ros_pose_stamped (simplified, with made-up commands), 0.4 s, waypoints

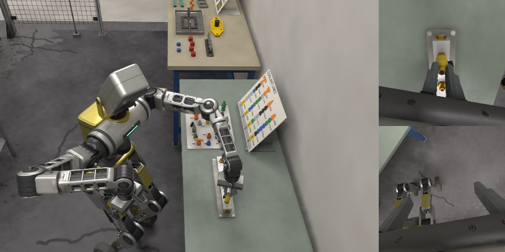R 335 -315 1094, 0 0 -100, 0 -100 0, 110. L 558 94 877, 0 0 -100, -95 -31 0, 14. Base. Camera 829 -810 2193, -34 63 -70, 86 50 3
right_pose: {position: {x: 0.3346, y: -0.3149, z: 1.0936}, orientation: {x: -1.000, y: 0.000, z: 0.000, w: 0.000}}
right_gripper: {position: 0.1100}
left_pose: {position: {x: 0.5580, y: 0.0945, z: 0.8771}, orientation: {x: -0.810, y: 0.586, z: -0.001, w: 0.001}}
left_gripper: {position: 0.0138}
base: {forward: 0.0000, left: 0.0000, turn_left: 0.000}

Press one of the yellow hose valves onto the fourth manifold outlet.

right_pose: {position: {x: 0.3343, y: -0.3150, z: 1.0938}, orientation: {x: -1.000, y: 0.000, z: 0.000, w: 0.000}}
left_pose: {position: {x: 0.5569, y: 0.0961, z: 0.8577}, orientation: {x: -0.810, y: 0.587, z: 0.002, w: -0.002}}
left_gripper: {position: 0.0000}
base: {forward: -0.0002, left: 0.0000, turn_left: 0.000}
